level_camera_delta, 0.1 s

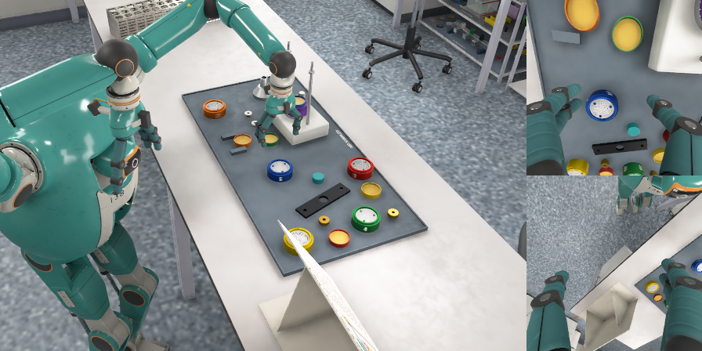R -247 741 895, 0 100 0, 32 0 95, 126, tips 0 -75 146, 12 74 147, -12 74 147. L 57 1009 1355, -1 100 0, 89 1 45, 93, tips 0 56 146, 12 -54 147, -12 -54 147. Base. Camera 1108, 1 65 76, 100 -1 0

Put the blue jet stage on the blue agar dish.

R500500500500500500500 L503517455500514500501t500500500i500500500m500500500 B500500500
